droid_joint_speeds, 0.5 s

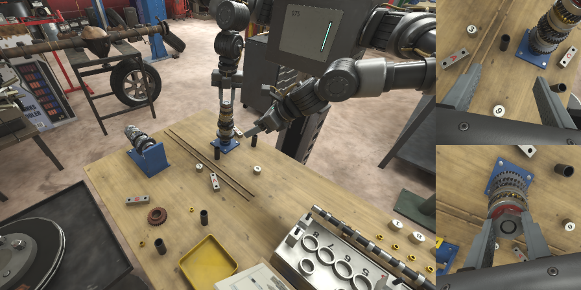R joints 109 12 -109 110 -70 12 147, 465 -86 222, 0 0 -100, -64 77 0, 31. L joints 97 40 -109 116 -33 -2 -91, 511 90 215, 17 -63 -75, -97 -26 0, 64. Torso joints 842. Base. Camera 958 410 618, -50 -55 -67, -74 67 0

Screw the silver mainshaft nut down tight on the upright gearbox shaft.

[0.00, 0.00, 0.00, 0.00, 0.00, 0.00, 0.02, 0.50, 0.00, 0.00, 0.00, 0.00, 0.00, 0.00, 0.00, 0.42, 0.000, 0.000, 0.000, 0.000]
